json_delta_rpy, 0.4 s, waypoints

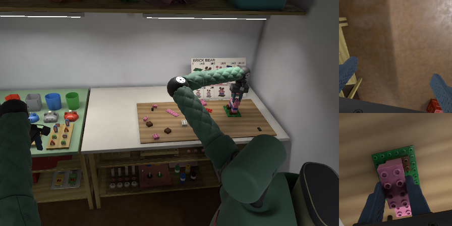R 51 -1010 119, 0 0 -100, 96 28 0, 31. L 865 -52 326, 0 0 -100, 0 100 0, 110. Base. Camera 268 564 1071, 12 -81 -58, -98 -18 6

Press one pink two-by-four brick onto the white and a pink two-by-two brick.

{"right": {"position": {"x": -0.2, "y": 0.5, "z": -1.5}, "rotation": {"roll": -0.1, "pitch": -0.1, "yaw": 0.1}, "grip": 0.00}, "left": {"position": {"x": 0.1, "y": 0.7, "z": 0.0}, "rotation": {"roll": -0.1, "pitch": 0.0, "yaw": 0.0}}, "base": {"forward": 0.0, "left": 0.1, "turn_left": 0.0}}
